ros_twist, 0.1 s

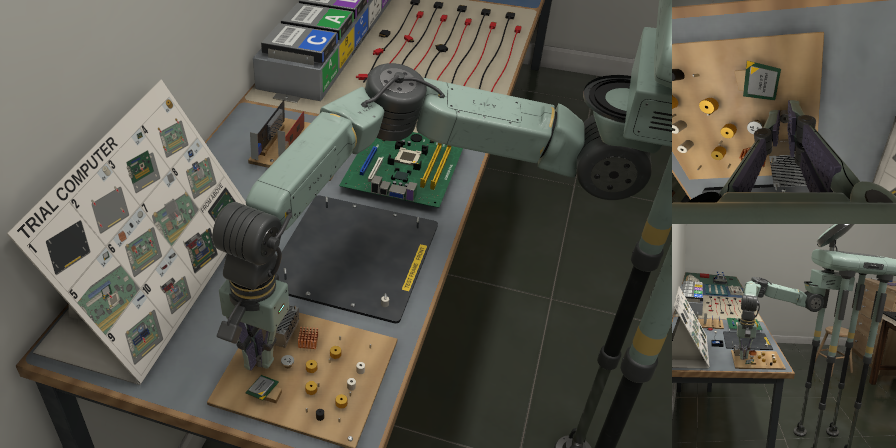R 667 421 24, 0 0 -100, 100 -8 0, 9. Base. Camera 302 1089 936, 26 -71 -65, -94 -33 -1

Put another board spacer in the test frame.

twist: {linear: {x: 0.005, y: -0.030, z: 0.115}, angular: {x: 0.00, y: 0.00, z: 0.00}}
gripper: {position: 0.007}
cmd_vel: {linear: {x: 0.000, y: 0.000}, angular: {z: 0.00}}
